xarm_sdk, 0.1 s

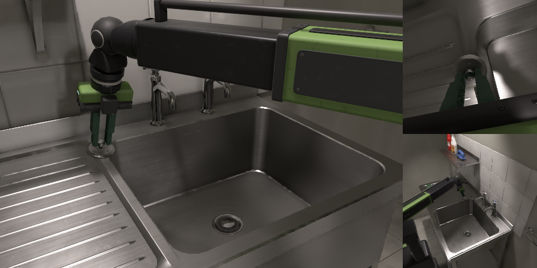R 424 -741 968, 12 -24 -96, -99 4 -14, 19. Camera 599 25 1349, -45 -77 -44, -86 51 0
arm.set_servo_cartesian([424.4, -741.1, 967.8, -172.0, -13.7, -94.3])
arm.set_gripper_position(150)

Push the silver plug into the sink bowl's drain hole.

arm.set_servo_cartesian([376.7, -727.9, 985.9, -165.9, -22.8, -98.7])
arm.set_gripper_position(103)
